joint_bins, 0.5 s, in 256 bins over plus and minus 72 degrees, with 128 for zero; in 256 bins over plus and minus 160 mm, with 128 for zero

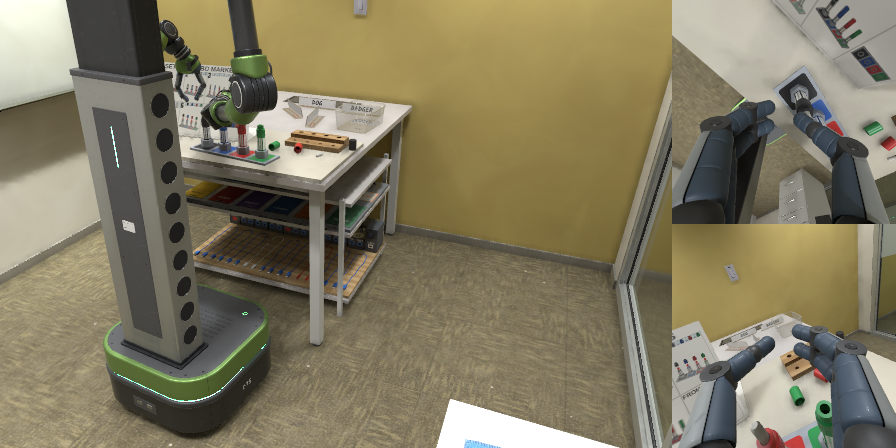R joints -59 -24 97 57 43 44, 419 -45 998, 96 -28 1, -27 -94 -21, 19, tips 0 -19 145, 12 17 147, -12 18 147. L joints 13 -16 126 32 -86 128, 392 234 962, 0 0 -100, 73 -68 0, 20, tips 0 19 145, 12 -18 147, -12 -18 147. Torso joints 731. Base. Camera -1124 -1146 1437, 80 40 -45, 46 -89 2

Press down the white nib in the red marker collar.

164 120 145 144 75 129 41 128 128 128 128 128 128 128 128 128 107 128 130 121 134 141 41 128 128 128 128 128 128 128 128 128 128 128 128 128
